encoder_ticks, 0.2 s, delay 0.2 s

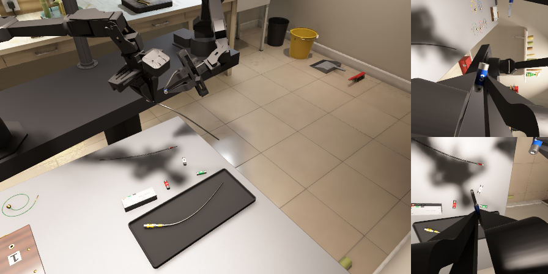R joints 41 27 58 3 80 35, 463 -109 234, 17 21 -96, -12 97 19, 4. L joints 37 34 79 78 64 140, 400 -10 192, -27 -90 -34, -48 -19 86, 9. Camera 1002 -445 659, -53 52 -67, 70 72 1
2514,2352,2706,2077,2958,2442,4,2468,2432,2944,2932,2777,3641,9

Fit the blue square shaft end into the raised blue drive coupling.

2477,2291,2792,2086,2795,2650,0,2474,2512,2816,2968,2757,3726,5
